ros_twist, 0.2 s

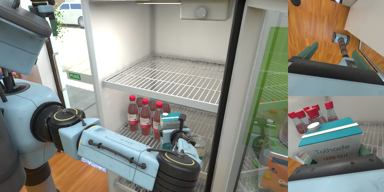R 436 -390 1223, 79 54 -30, 57 -82 1, 95. L 362 238 1619, 0 0 -100, 0 -100 0, 110. Camera -285 -662 1774, 78 44 -45, 48 -87 -2

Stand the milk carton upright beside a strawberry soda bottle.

right_twist: {linear: {x: -0.002, y: 0.002, z: -0.041}, angular: {x: 0.00, y: 0.00, z: 0.00}}
right_gripper: {position: 0.082}
left_twist: {linear: {x: 0.000, y: 0.000, z: 0.000}, angular: {x: 0.00, y: 0.00, z: 0.00}}
left_gripper: {position: 0.110}
